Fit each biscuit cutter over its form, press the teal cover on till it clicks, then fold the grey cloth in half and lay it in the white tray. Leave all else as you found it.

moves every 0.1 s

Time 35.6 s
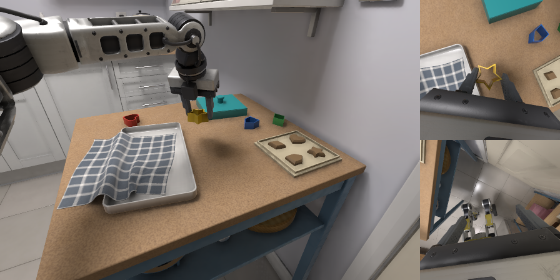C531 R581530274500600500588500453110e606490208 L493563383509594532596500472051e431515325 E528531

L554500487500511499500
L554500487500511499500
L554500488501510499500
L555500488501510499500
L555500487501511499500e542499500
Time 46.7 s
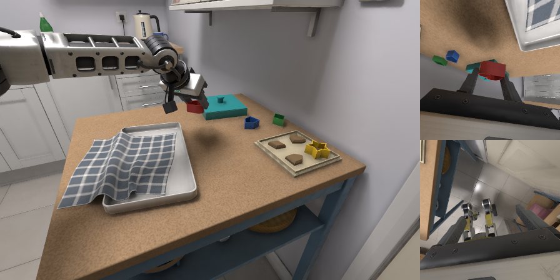C531 R581530274500600500588500453110e606490208 L494562399530574560411500545049e421516321 E528531

L551499488500490500500
L551500488500491500500
L551500488501491500500
L551500488501491500500
L551499488501491500500e555493501
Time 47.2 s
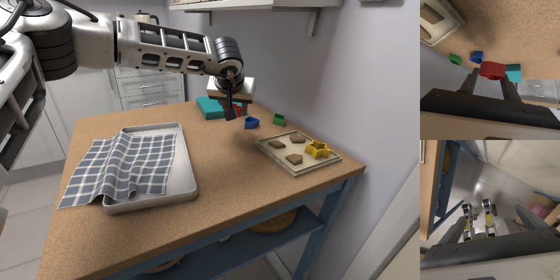C531 R581530274500600500588500453110e606490208 L521562393519574565404499529049e447510326 E528531

L550500488501491500500e556496497
L550500487502491499500e557501494
L551502487502491499500
L550503488502491500500
L547508489502492500500
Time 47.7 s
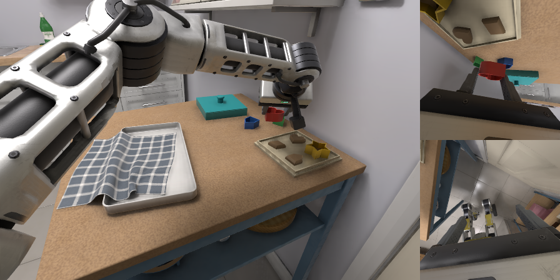C531 R581530274500600500588500453110e606490208 L548563386508572569401499512049e478512322 E528531

L543512490503493499500
L533515493503494499500
L523516495502496499500
L513512497501498499500
L506507498500499500500
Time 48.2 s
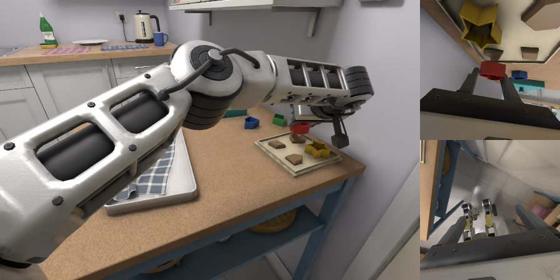C531 R581530274500600500588500453110e606490208 L564570383502570572400500502049e497523314 E528531

L502503500
hold
L500500500
hold
hold
L500502501
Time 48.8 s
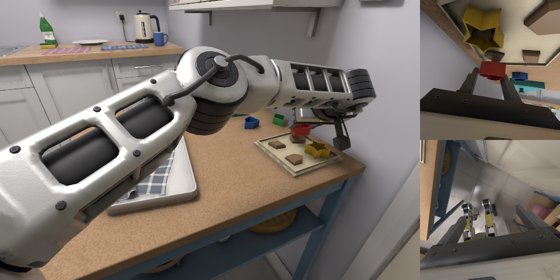C531 R581530274500600500588500453110e606490208 L565571382501570572400500502049e499524314 E528531

L500505501
L500510501
L500513501
L500513501
L500511500
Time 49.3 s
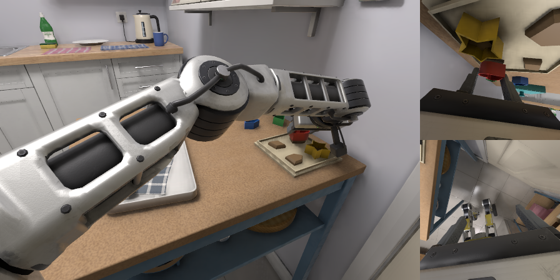C531 R581530274500600500588500453110e606490208 L565576383502570572400500502049e499527314 E528531

L500508500
L500506500
hold
hold
R502503499 L500501499500500500513
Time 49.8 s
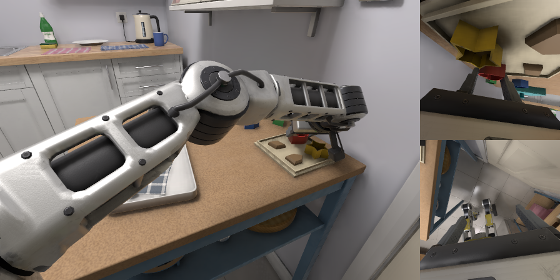C531 R581530274500600500588500453110e606490208 L565578383501570572400500502049e499528314 E528531

R505507498
R509514497500501500500 L500497498
R512519496 L500493494
R514521495500501500500 L500488487
R513520495 L498483482499500500500
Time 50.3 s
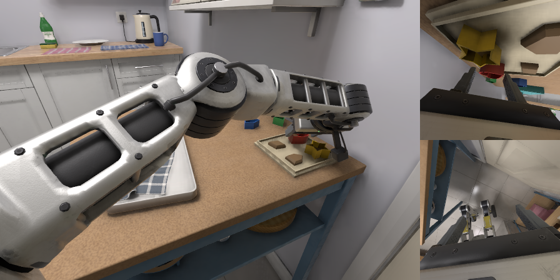C531 R586537272500600500588500452110e610495206 L565576380502569572400500502062e498525314 E528531

R510515497 L492480478498500500500
R506510498e502503496 L484480476496500501500
R503504499500501500500 L474482476493500501500
L464485477490500500500e461470510
L457488477488499500500
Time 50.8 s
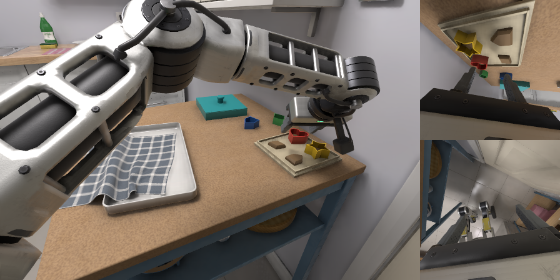C531 R589542271500600500587500451110e612498204 L554566368502576565400500503062e484510318 E528531

R499500500 L452490477487499500500
L451491477486500501500
L452491478486500501500
L456491480488500501500
L462492483489500500500
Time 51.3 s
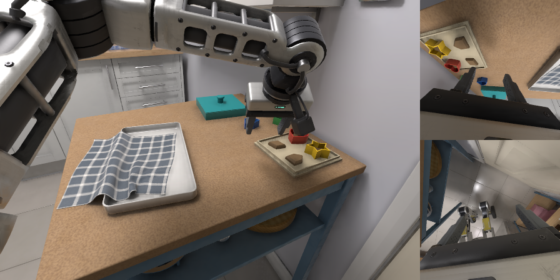C531 R589542271500600500587500451110e612498204 L529561356501588547400500503062e458502322 E528531

L473495488492500500500
L483497492495500501500
L493499496
hold
hold
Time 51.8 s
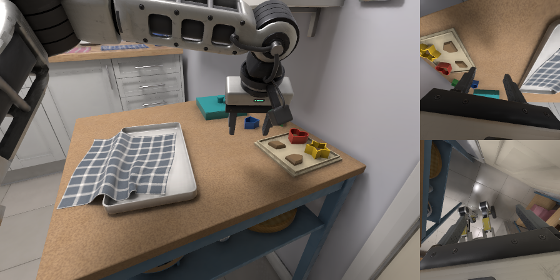C531 R589542271500600500587500451110e612498204 L521559352501592539400500503062e449501322 E528531

hold
L499500500
B501500496
B505500485
B511500469
L502500500 B516499454
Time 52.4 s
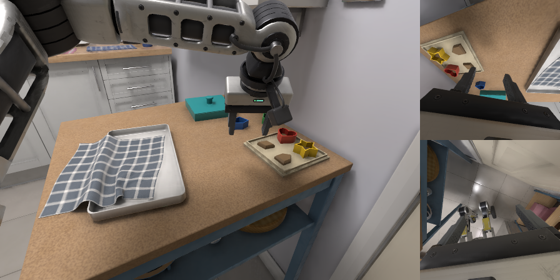C531 R589542271500600500587500451110e612497205 L521559352501592539400500503062e447501320 E528531

R501501500 B520499442
R501500499 L502500500 B523499434
R501500499 B524499430
B524498430
B522498435
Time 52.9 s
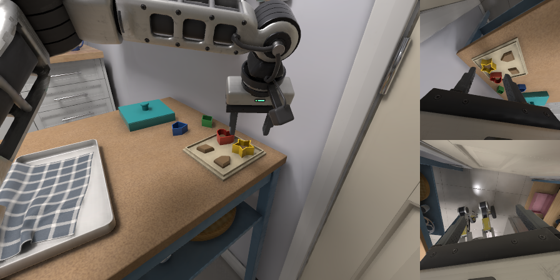C531 R589542271500600500587500451110e612498205 L521559352501592539400499503062e447501320 E528531

B519499445
B514500458
B509500473
R499500501 L499500500 B504500488
L498500500
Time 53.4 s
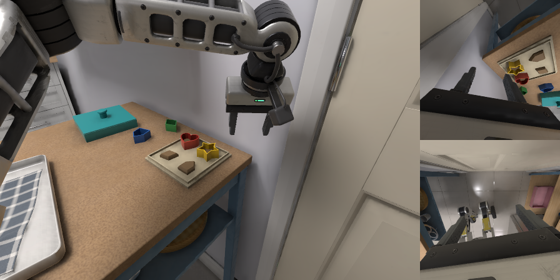C531 R589542271500600500587500451110e612498203 L521559352500592539400499503062e450501322 E528531

hold
hold
R500500500
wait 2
L496501504
L490502509
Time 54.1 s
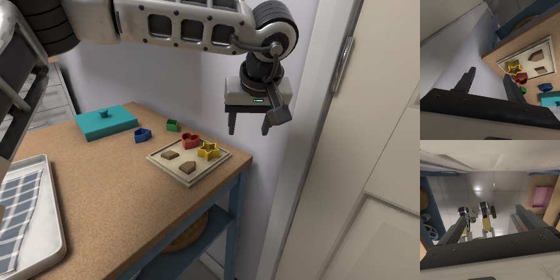C531 R589542271500600500587500451110e612498204 L521559352501592539400500503062e449502322 E528531

L481504517500499500500
L474505524
L467506530500498500500
L462507534500498500500
L460508536500498500500
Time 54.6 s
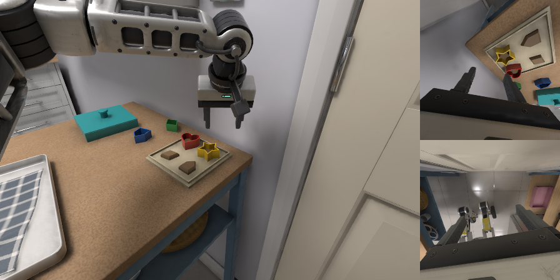C531 R589542271500600500587500451110e612498204 L506562366500592539400500500062e437507323 E528531

L460508537500498500500e476512499
L461507536e480510498
L461506536500498500500e482510498
L460507536500498500500e485511499
L461508536500498500500e488512500
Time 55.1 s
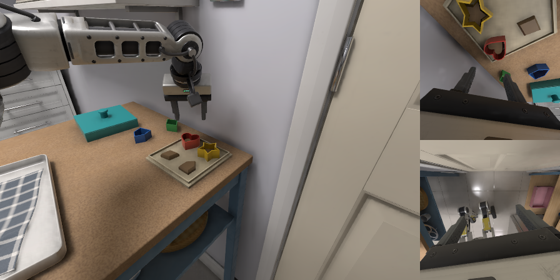C531 R589542271500600500587500451110e612498204 L486565384499592539400500497062e426513323 E528531

L464509534e492511501
L469509530501499500500e496509502
L478510523501499500500
L486510516
L493507509
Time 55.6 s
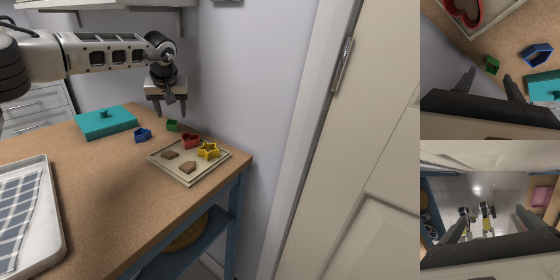C531 R589542271500600500587500451110e612498204 L470571400498592539400500495062e424518324 E528531

L498505504
L500503502
hold
hold
hold
L500502500
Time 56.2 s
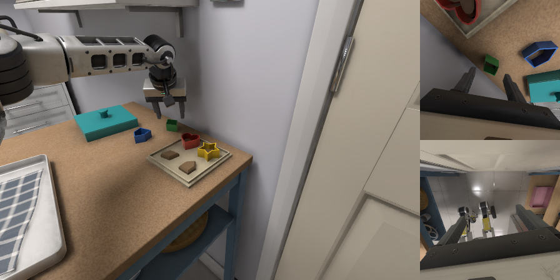C531 R589542271500600500587500451110e612498204 L469573401498592539400500495062e425519324 E528531

L500506501
L499511503
L499513505
L500514505
L500513505
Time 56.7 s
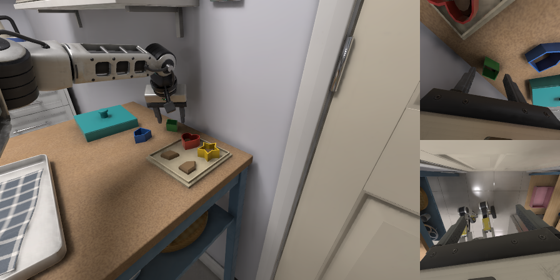C531 R589542271500600500587500451110e612498204 L469578403498592539400500495062e426521325 E528531

L500510504
L500506503500500500468
hold
hold
hold
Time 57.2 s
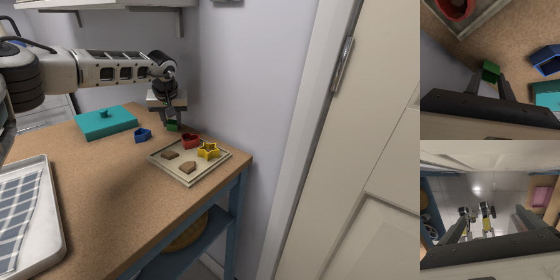C531 R589542271500600500587500451110e612498204 L469581404498592539400500495034e427522326 E528531

L500499500
L500496500500500500494
L500491500500499500500
L500485497500498500500
L501480494499496500500
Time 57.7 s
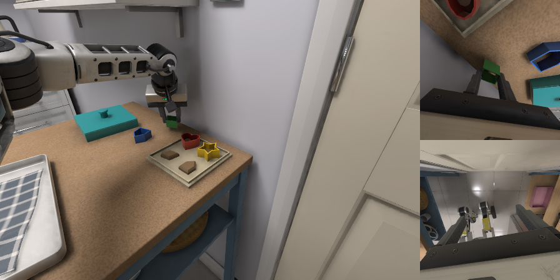C531 R589542271500600500587500451110e612498204 L469577404498592539400500494034e427521325 E528531

L501477487498491499500
L502477479498485499500
L502481471498480500500
L503486466497477500500e499484494
L504492463498476500500
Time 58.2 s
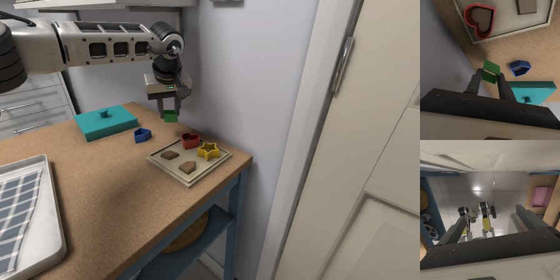C531 R589542271500600500587500451110e612498204 L470566390487593533408501461034e425514323 E528531

L505496461499475500500
L505500461499475501500
L505503461499475501500
L504507462500476501500
L504509465501478502500
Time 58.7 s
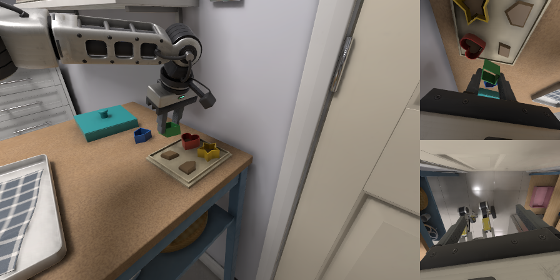C531 R589542271500600500587500451110e612498204 L472567371474593525431500428034e425510321 E528531

L503510472501483502500
L503511480501488501500
L501509489500493500500
L501506496500497500500
L500503499500499500500
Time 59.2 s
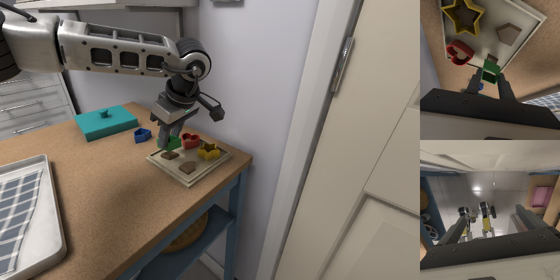C531 R589542271500600500587500451110e612498204 L474572362467592521447500415034e426510321 E528531

L500501500
hold
hold
L500502500
L499505500
L498510501500500501500
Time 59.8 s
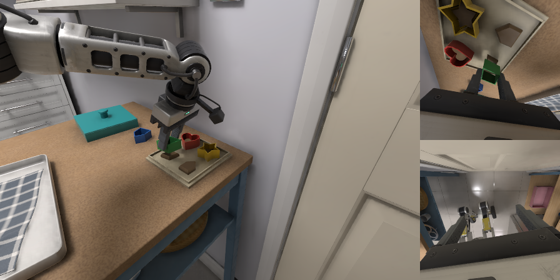C531 R589542271500600500587500451110e612498204 L473573362467592521447500415034e426511322 E528531

L498513501e502501501
L499513500
L500511500
L500508500
L500505500e499506502
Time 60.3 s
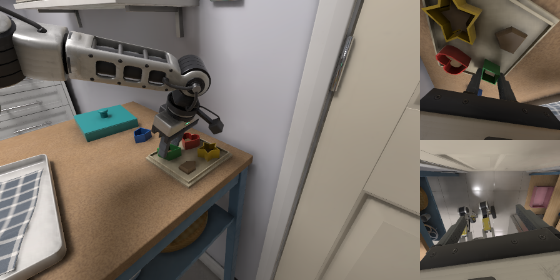C531 R589542271500600500587500451110e612498204 L473579362466592521447500415034e427512322 E528531

hold
hold
L500501500500500500513
hold
hold
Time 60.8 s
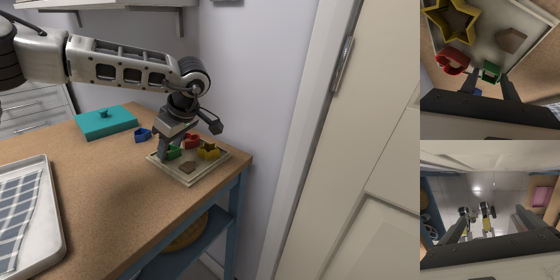C531 R589542271500600500587500451110e612498204 L473579362467592521447500415047e427513323 E528531

hold
L500499500
L501496499
L503491499
L504485498
L503481499499499499530
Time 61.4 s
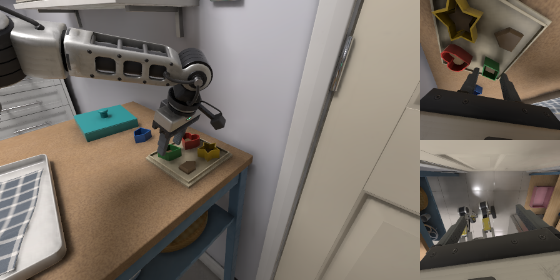C531 R589542271500600500587500451110e612498204 L474576361466592521447500415047e427512322 E528531

L497481505498498496500
L489484513497498493500
L478491521495497490500
L471497528494496489500
L466500532494495488500
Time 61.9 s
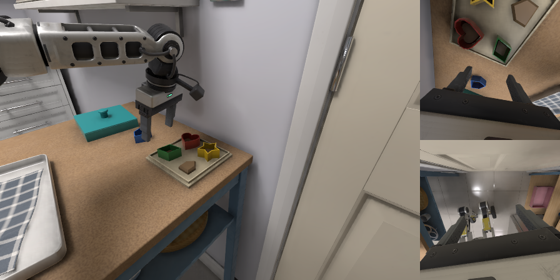C531 R589542271500600500587500451110e612498204 L464569371481598511452501412077e420514320 E528531

L465501533494495487500
L467503530494496488500
L471505527495496490500
L479507520496497493500
L487508513498498495500
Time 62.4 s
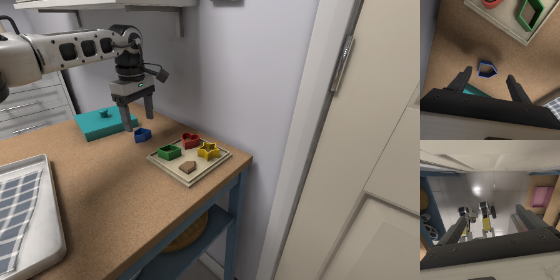C531 R589542271500600500587500451110e612498204 L449571385499600500459500409077e417520321 E528531

L494507507
L497505502
L499503500
L500501500
hold
hold
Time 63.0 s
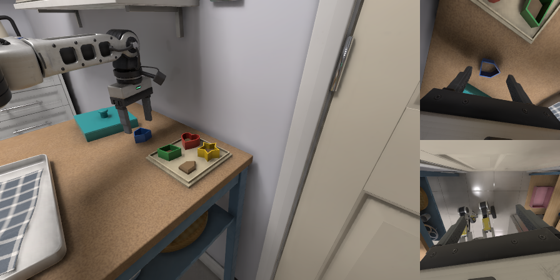C531 R589542271500600500587500451110e612498204 L448573386500600500459500409077e417521321 E528531

L500503500
L499506500
L499510499
L499513499
L499514499499500500500
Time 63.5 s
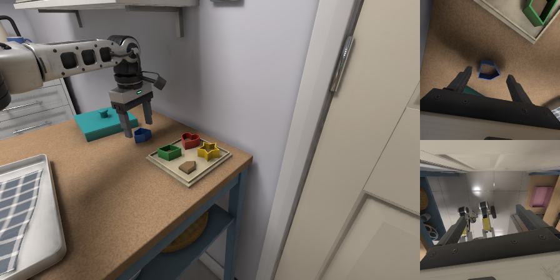C531 R589542271500600500587500451110e612498204 L448577386500600501459501409077e416523321 E528531

L499513500e501501501
L500510501
L501506500501500500468
L500503500
hold
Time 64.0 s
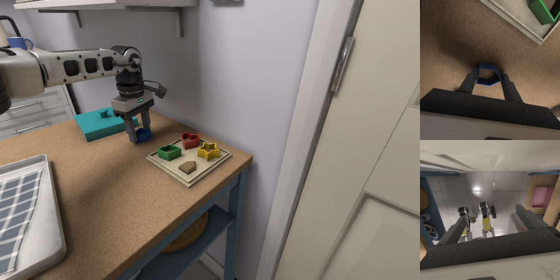C531 R589542271500600500587500451110e612498204 L448582386500600500459500409050e416524321 E528531

hold
L500499500
L500495500500500500494
L501491500
L502486499500503500500
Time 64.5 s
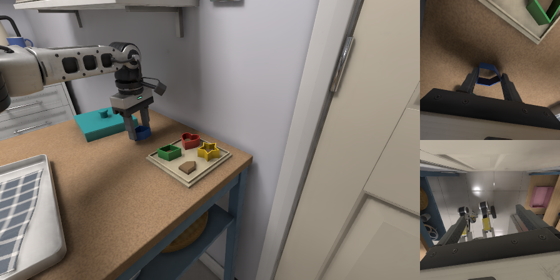C531 R589542271500600500587500451110e612498204 L448579386500600500459500409050e416523321 E528531

L503482497499507500500
L505483495499513500500
L508487493500519500500
L510492491500525500500
L511496490500528500500
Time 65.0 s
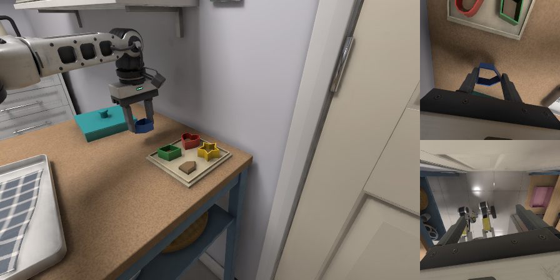C531 R589542271500600500587500451110e612498204 L451573383500600500435500424050e416521320 E528531

L512498489500529500500
L512498489500529500500
L512498489500530500500
L512499489500530500500e498498498
L512500489500530500500e499498499
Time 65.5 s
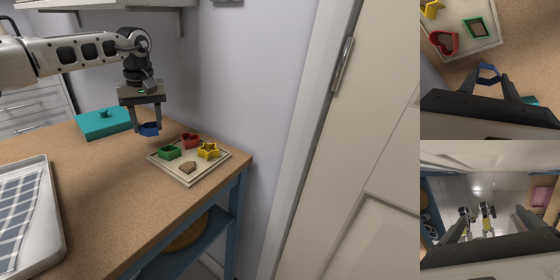C531 R589542271500600500587500451110e612498204 L458572377500600500403500475050e414521319 E528531

L512500490499530500500e500498499
L512501489499529500500
L512500489500529499500
L512500489500530499500
L512500489500530500500
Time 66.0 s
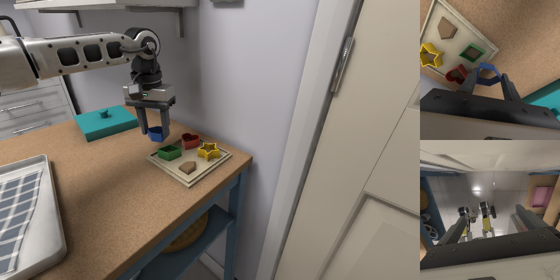C531 R589542271500600500587500451110e612498204 L465572371500600500405500530050e414521319 E528531

L512500489500529500500
L512500489500529500500
L512500489500530500500
L512500490500530500500e503497501
L512500489500530500500
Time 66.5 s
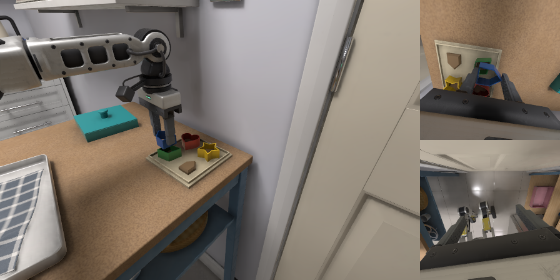C531 R589542271500600500587500451110e612498204 L471572365500600500435500576050e415521320 E528531

L512500489500530500500
L512500489499529500500
L512499489499529500500
L512500489500530500500
L512500489500530500500
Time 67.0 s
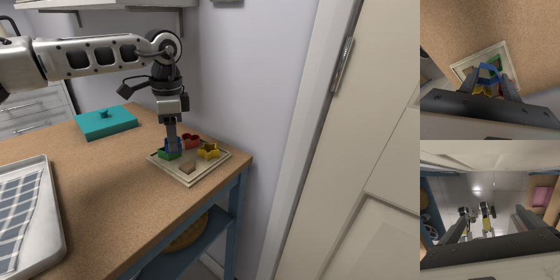C531 R589542271500600500587500451110e612498204 L478572359500600500485500599050e416521321 E528531

L512499490500530500500e504497501
L512499489500530499500e506496502
L512498489500529499500
L512498489500529500500
L512499490500529500500
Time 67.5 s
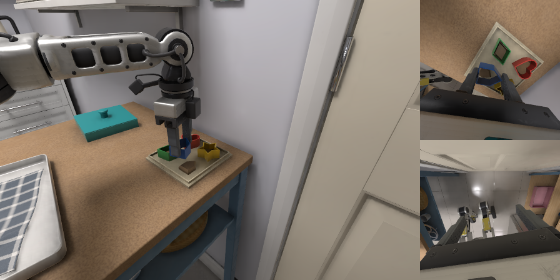C531 R589542271500600500587500451110e612498204 L484571353500600500539500592050e419520322 E528531

L511500490499527500500
L508502492499521500500
L506503494500516500500
L504504497500509500500
L502504499500504500500
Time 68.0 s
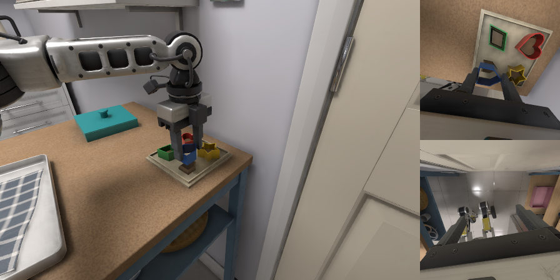C531 R589542271500600500587500451110e612498204 L488572350500600500565500576050e421520323 E528531

hold
hold
hold
L500503500500500500500
L500506500500501500500
L500510500
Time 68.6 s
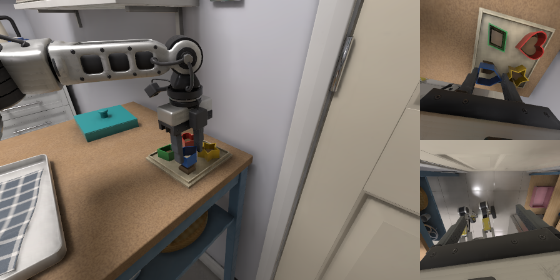C531 R589542271500600500587500451110e612498204 L488574350500600500566500575050e421521323 E528531

L500513501500501500500
L500514501
L500512500
L500508500
L500504500e501498500
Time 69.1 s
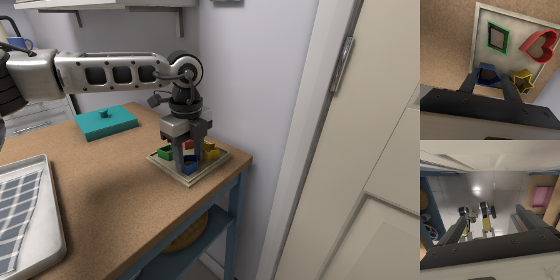C531 R589542271500600500587500451110e612498204 L488580350500600500567500574050e421523324 E528531

L500502500
hold
hold
L500500500
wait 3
L500500500500500500513
hold
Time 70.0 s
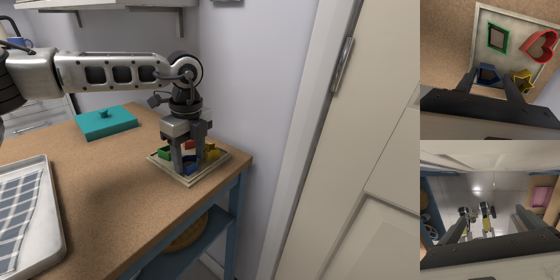C531 R589542271500600500587500451110e612498204 L488580350500600500567500574063e421523323 E528531

hold
hold
L500499500
L500495500
L499490501
L497483502
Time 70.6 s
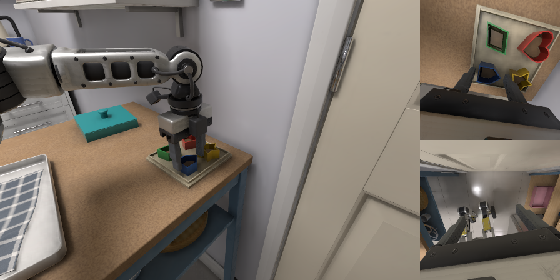C531 R589542271500600500587500451110e612498204 L488577350500600500567500574063e421522323 E528531

L491479507501502500497
L482479514503504501500
L472483521504506502500
L463489527505507502500
L457495532506508503500
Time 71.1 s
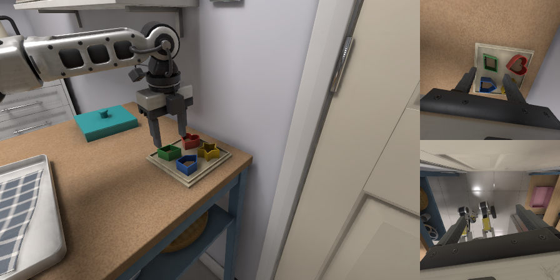C531 R589542271500600500587500451110e612498204 L476569359499600505573497568060e415521320 E528531

L455499534507509503500e482505490
L455500534506509503500e484504490
L455500534506509504500e486505491
L455500534507509504500e488505492
L455500534507509504500
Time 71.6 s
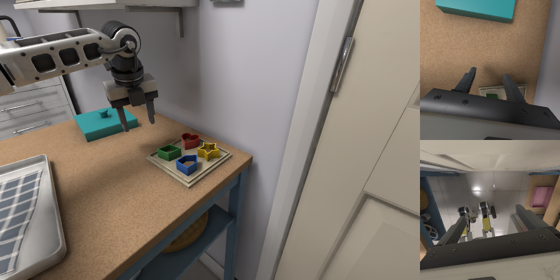C531 R589542271500600500587500451110e612498204 L449568379494598519584495553060e407524315 E528531

L455500534506509504500
L455500534506509505500
L456499534507509505500
L456496533507508505500
L458493531506508505500
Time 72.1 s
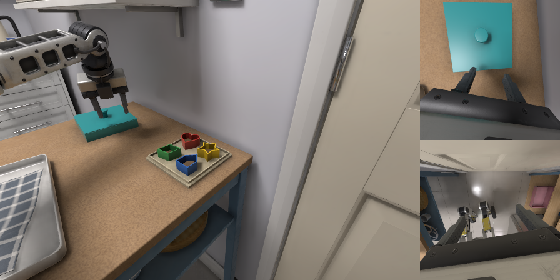C531 R589542271500600500587500451110e612498204 L425567397490595530592497539060e404527314 E528531

L463490529505508505500
L470491525505506504500
L480494519504504503500
L488499513502503502500
L495502508
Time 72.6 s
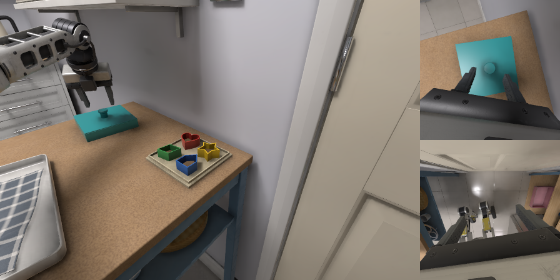C531 R589542271500600500587500451110e612498204 L413564407488592536595500530060e408526317 E528531

L499503504
L500502501
hold
hold
L499503501
L498507503
